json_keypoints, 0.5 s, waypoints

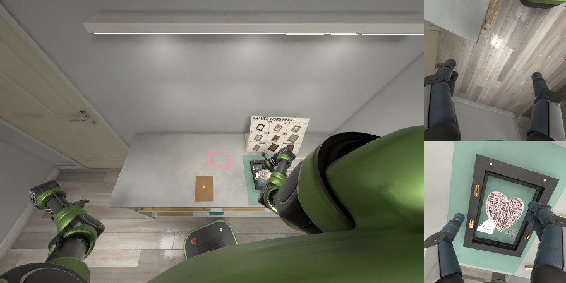R 374 -509 66, 16 -2 -99, 3 -100 2, 111, tips 0 -65 146, 12 64 147, -12 64 147. L 442 593 166, 0 0 -100, -100 0 0, 126, tips 0 75 145, 12 -74 147, -12 -74 147. Base. Head -20 55. Camera 102 -25 1018, 54 -20 -82, -34 -94 0
{"right": {"points": [354.4, -507.4, 184.6, 371.8, -443.9, 64.7, 376.0, -575.0, 67.6], "thumb": [0.0, -64.5, 145.5], "index": [11.5, 63.8, 146.6], "middle": [-11.5, 63.6, 146.7]}, "left": {"points": [442.6, 592.6, 285.6, 369.3, 592.6, 165.8, 515.4, 592.7, 165.5], "thumb": [0.0, 75.2, 145.4], "index": [11.5, -74.1, 146.5], "middle": [-11.5, -74.1, 146.5]}, "base": [0.0, 0.0, 0.000], "head": [-0.349, 0.959]}

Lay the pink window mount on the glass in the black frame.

{"right": {"points": [392.7, -478.4, 184.4, 365.1, -418.7, 64.5, 447.7, -520.6, 66.5], "thumb": [0.0, -65.2, 145.0], "index": [11.5, 64.2, 146.5], "middle": [-11.5, 64.2, 146.5]}, "left": {"points": [442.1, 592.7, 285.6, 369.0, 592.8, 165.6, 515.1, 592.9, 165.5]}, "base": [-0.2, 0.0, 0.000]}
